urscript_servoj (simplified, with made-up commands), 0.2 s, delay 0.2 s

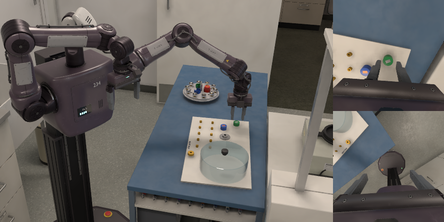R joints 166 10 -110 107 -52 69 -161, 305 37 1217, 0 0 -100, 0 -100 0, 110. L joints -33 122 -9 71 -52 39 45, 410 645 933, 0 0 -100, 74 68 0, 39. Torso joints 705. Base. Camera 1333 -785 1952, -60 61 -51, 71 71 1
right: servoj([2.9038, 0.1685, -1.9209, 1.8702, -0.9161, 1.2124, -2.8147])
right: rq_move(0)
left: servoj([-0.5817, 2.1301, -0.1504, 1.2462, -0.9110, 0.6768, 0.7934])
left: rq_move(164)
set_torso([0.705])
set_base([0.000, 0.000, 0.0000])

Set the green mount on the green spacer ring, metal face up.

left: servoj([-0.5991, 2.1214, -0.1403, 1.2473, -0.9000, 0.6657, 0.8007])
set_base([0.000, 0.000, 0.0004])
